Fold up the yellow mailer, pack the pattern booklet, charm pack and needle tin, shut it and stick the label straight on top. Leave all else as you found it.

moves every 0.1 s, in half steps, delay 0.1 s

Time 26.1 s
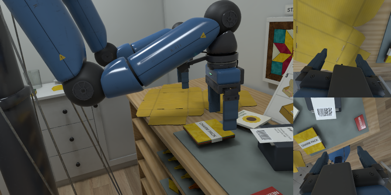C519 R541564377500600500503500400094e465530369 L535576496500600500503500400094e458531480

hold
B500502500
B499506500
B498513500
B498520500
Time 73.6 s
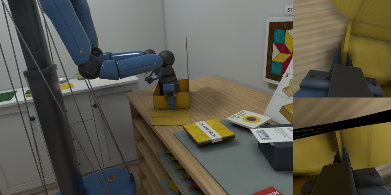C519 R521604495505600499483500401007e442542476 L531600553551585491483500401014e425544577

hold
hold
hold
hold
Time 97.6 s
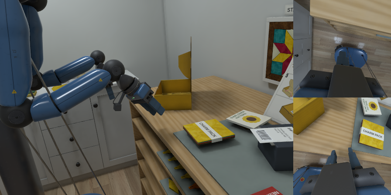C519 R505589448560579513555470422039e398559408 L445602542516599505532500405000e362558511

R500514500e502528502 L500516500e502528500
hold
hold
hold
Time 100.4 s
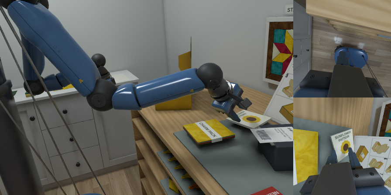C519 R574588431555574538561433542039e462552414 L445604542516599505532500405000e362562511

hold
hold
hold
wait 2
R502524502
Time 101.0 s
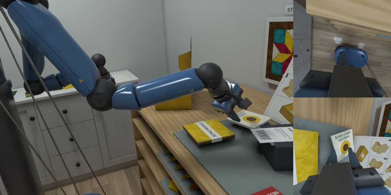C519 R574588431555574538561433542039e462552414 L445604542516599505532500405000e362562511

R504546504
R509544507
R513530509
R515516511
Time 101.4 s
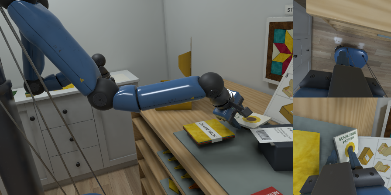C519 R576597433555574538561433542039e464551414 L445604542516599505532500405000e362562511

R515506511
R511500507
hold
hold
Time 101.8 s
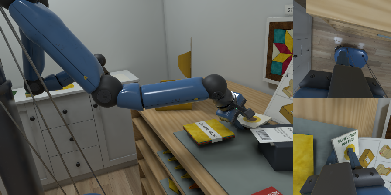C519 R578598434555574538561433542039e466550415 L445604542516599505532500405000e362562511

R498500498500500500461
hold
R500500500
hold
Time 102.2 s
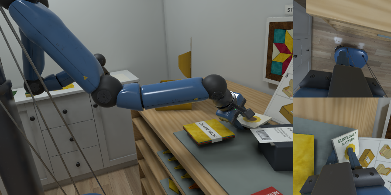C519 R578598434555574538561433542031e466550415 L445604542516599505532500405000e362562511

hold
hold
R502516502
R504508504
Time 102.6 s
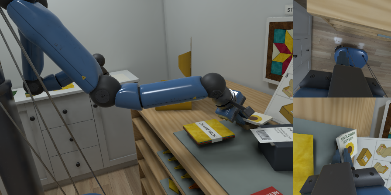C519 R578595434557573539560431541014e466550415 L444604542517598505532500405000e362562511

R511496507
R515484511
R517474513
R517464513
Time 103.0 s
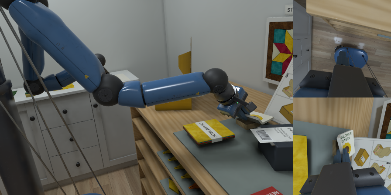C519 R581591436556573539560432541008e468548415 L445604542516599505532500405000e362562511

R517462513
R511476509
hold
R500496500
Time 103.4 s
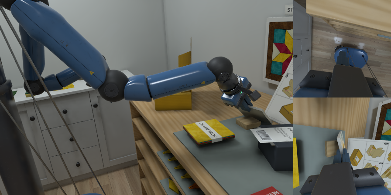C519 R584586438555574538561433542008e471546416 L445604543516599505532500405000e362562511

hold
hold
hold
R500468500
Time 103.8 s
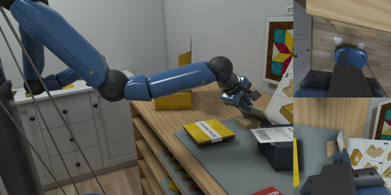C519 R584585438555574538561433542008e471546416 L445604542516599505532500405000e362562511

R502436502
R504422502
R502424502
R502424504
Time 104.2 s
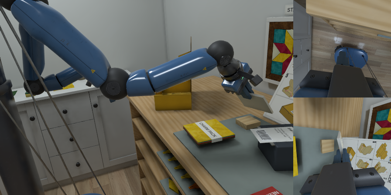C519 R584570438555574538561433542008e474544416 L445604542516599505532500405000e362562511

R504430504
R502458502
R500486500
hold
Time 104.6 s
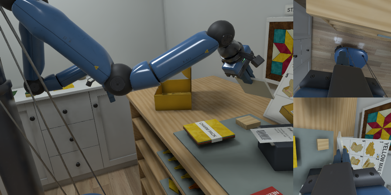C519 R584560439555574538561433542008e476542416 L445604542516599505532500405000e362562511

hold
B500501499
B499508492
B498521479
B497533466
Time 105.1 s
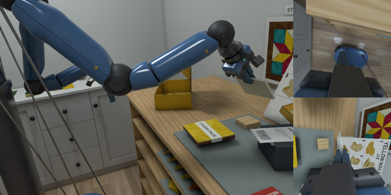C519 R584561436555574537562433541008e473542417 L446604543516599505530500405000e362562516

B496539461
B496537463
B497528471
B499514484
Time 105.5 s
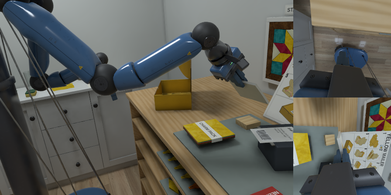C519 R572559430560574530566433534008e462542422 L447604551517598503519499402000e362562531

hold
hold
hold
hold
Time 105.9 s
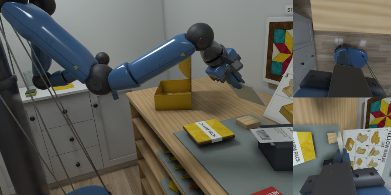C519 R572561427560574530567433532008e461542422 L449604550517599503518500402000e363562532

hold
hold
hold
hold
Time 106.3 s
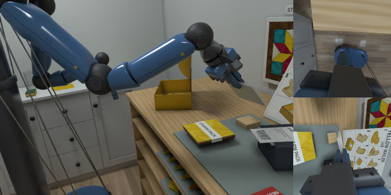C519 R571560429560574530567433533008e461542422 L448604552517599503518499402000e362562532

hold
R459500519500502500500
R417498540500504500500
R401498547500506500500
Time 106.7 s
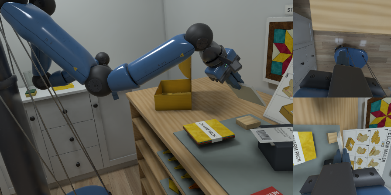C519 R566561430560574529567433532008e454548424 L449604551517599503518500402000e362562532

R403498547500506500500
R405502545500504500500
R407504543500504500500
R407504543500506502500
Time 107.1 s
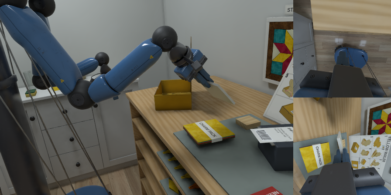C519 R544560440562574526568433529008e437558429 L449604551517599503518500402000e362562532

R405502545500506502500
R405500547500506500500
R407500551500506500500
R418502562502508500500
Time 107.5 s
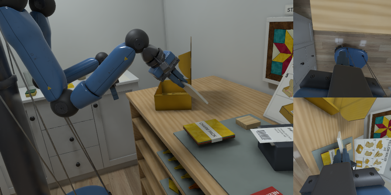C519 R527561449563574523570433526008e423562432 L449604551517599503518500402000e362562532

R433504575502512500500
R458504589500516502500
R479504598500518502500
R497504600500518500500
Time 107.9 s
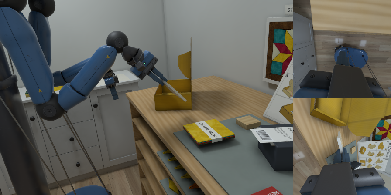C519 R512561468565574516572433518008e413564436 L449604551517599503518500402000e362562532

R507506600500518500500
R511504599502520500500
R509504600502520500500
R509504600500520500500
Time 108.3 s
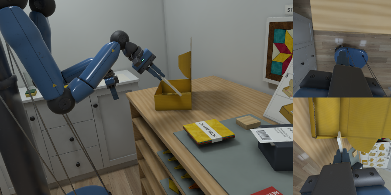C519 R513563487567574507574433508008e419562443 L449604551517599503518500402000e362562532

R513504599500520500500
R521502597500520500500
R532502588500520500500
R557502572502520500500
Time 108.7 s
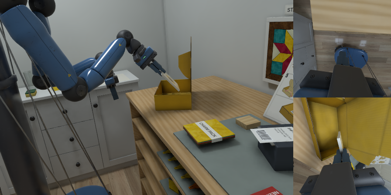C519 R517564512567574494574433495008e431553464 L449604551517599503518500402000e362562532

R572502551502518500500
R550500527500510500500
hold
R502498496
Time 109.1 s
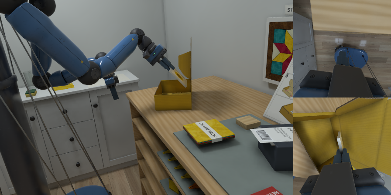C519 R529564522566574487573433487008e439545472 L449604551517599503518500402000e362562532

hold
hold
hold
R504536502
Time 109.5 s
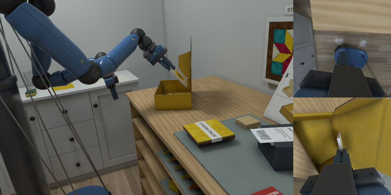C519 R528564521566574487573433487008e439546472 L449604551517599503518500402000e362562532

R508570501500502500500
R508578499
R506568500502500500514
R504556498502500500507
